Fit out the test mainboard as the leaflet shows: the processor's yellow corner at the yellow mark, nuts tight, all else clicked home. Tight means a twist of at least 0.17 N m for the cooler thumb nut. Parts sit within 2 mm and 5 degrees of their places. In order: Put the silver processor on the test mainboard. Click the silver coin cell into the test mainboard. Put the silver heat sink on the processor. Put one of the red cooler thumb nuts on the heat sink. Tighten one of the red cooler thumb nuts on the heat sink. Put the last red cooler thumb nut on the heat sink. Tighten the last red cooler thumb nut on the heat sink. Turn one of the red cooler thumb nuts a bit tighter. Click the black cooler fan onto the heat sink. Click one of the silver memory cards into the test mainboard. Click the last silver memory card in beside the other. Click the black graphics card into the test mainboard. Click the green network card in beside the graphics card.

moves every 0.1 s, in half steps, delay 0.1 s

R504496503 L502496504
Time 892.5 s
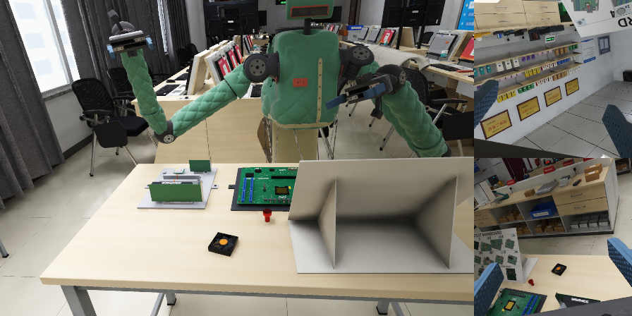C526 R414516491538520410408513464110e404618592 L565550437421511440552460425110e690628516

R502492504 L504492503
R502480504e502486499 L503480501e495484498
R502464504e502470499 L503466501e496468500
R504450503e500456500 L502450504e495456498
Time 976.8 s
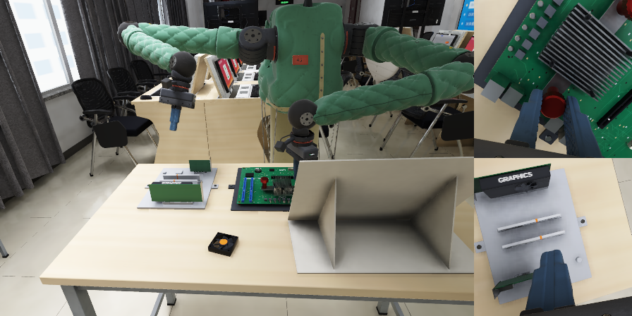C526 R438580483478592467403481513000e381506604 L540616450500600500469500595023e664540466

hold
L501496502500500500510
L501496502500500500508
hold
L503496501
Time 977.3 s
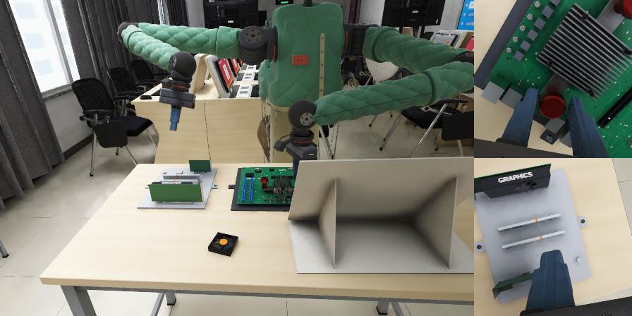C526 R438580483478592467403481513000e381506604 L540616450500600500470500595031e664539465

L503496501500476500500
L503496501500434500500
L504498503500402500500
L504498503500392500500
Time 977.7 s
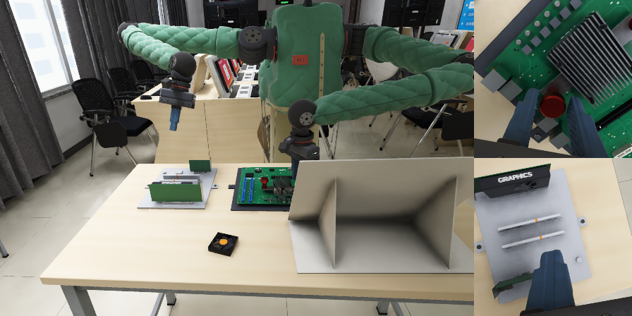C526 R438580483478592467403481513000e381506604 L540616450500600500435500576031e665541466

L501498502500390500500
L501496502500390500500
L501496502500392500500
L501498502500392500500
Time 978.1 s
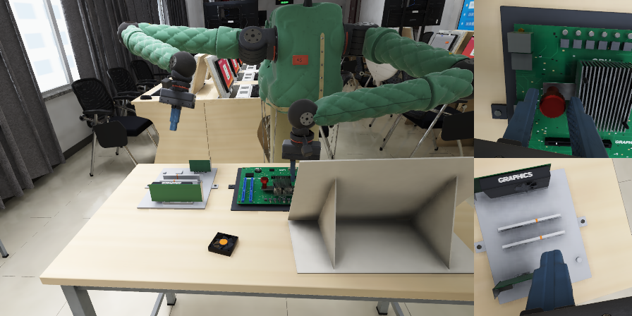C526 R438580483478592467403481513000e381506604 L540616450500600500400500508031e665546467

L502498504499390498500
L504496503499390498500
L501496502498390501500e494536505
L503498501498390501500
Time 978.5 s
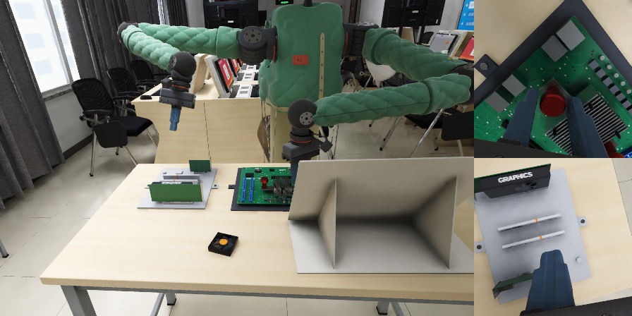C526 R438580483478592467403481513000e381506604 L540616450500600500425500434031e665551468

L501498502500392500500
L501498502500390500500
L501498502500390500500
L502498504498392501500
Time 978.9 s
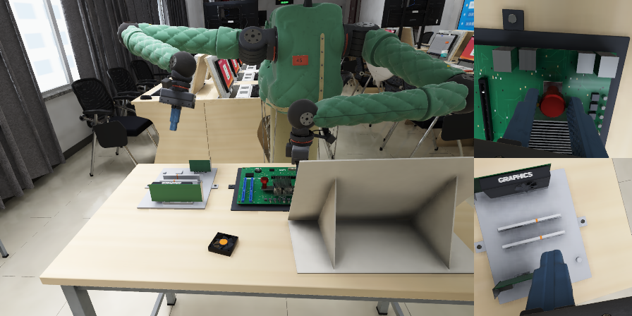C526 R438580483478592467403481513000e381506604 L540616450500600500493500400031e665557469

L502498504498392501500
L503496501500390500500
L501498502500390500500
L501498502500390500500
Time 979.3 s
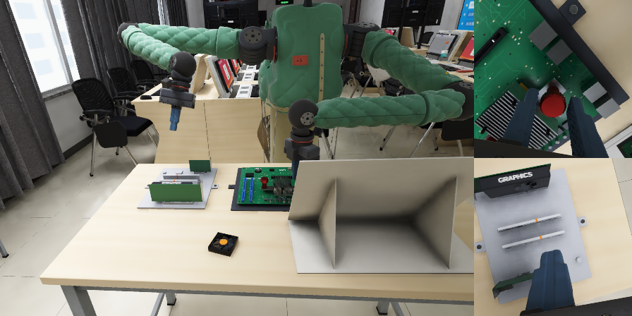C526 R438580483478592467403481513000e381506604 L540616450500600500566500425031e665564471

L502498504500392500500
L504496503500390500500
L501496502500392500500
L501498502499390498500
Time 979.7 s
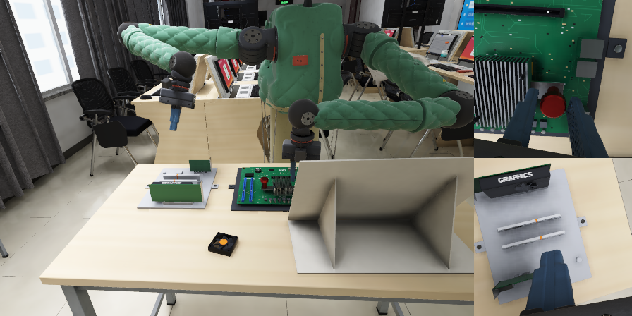C526 R438580483478592467403481513000e381506604 L540616450500600500600500493031e664571473

L501498502499392498500
L503498501500392500500
L503498501500392500500e483550520
L504498503500390500500
